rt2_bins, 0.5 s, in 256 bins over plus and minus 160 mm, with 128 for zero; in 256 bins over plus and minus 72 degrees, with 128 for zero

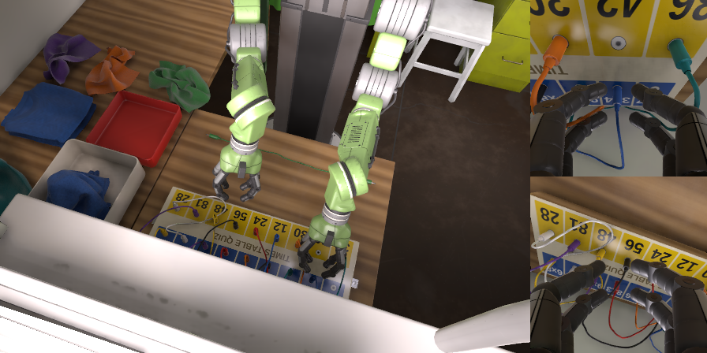R 558 -72 159, 29 -9 -95, -31 93 -18, 26, tips 18 -21 146, 18 21 146, -18 21 146, -18 -21 146. L 655 172 87, 52 0 -85, 0 100 0, 25, tips 18 21 146, 18 -20 146, -18 -21 146, -18 21 146. Base. Camera 911 99 942, -46 -13 -88, -30 95 2

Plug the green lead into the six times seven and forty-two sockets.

0 56 51 122 104 154 146 202 128 128 128 128 128 128 128 128 128 128 128 128 82 136 170 140 141 116 202 128 128 128 128 128 128 128 128 128 128 128 128 128 128 128
